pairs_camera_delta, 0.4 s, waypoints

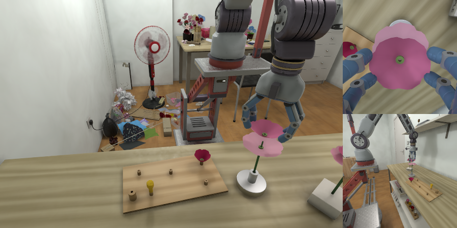R 248 33 491, 2 84 54, 75 35 -57, 68, tips 19 -42 147, 18 42 147, -18 41 147, -18 -41 147. Base. Camera 1327, -1 -84 -54

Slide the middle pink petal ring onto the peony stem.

position x=+0 y=+11 z=+6 grip=-15 thumb thumb_x=+0 thumb_y=+2 thumb_z=+0 index index_x=+0 index_y=-3 index_z=+0 middle middle_x=+0 middle_y=-3 middle_z=+0 ring ring_x=+0 ring_y=+3 ring_z=+0 | base forward=+0 left=+0 turn_left=+0.0
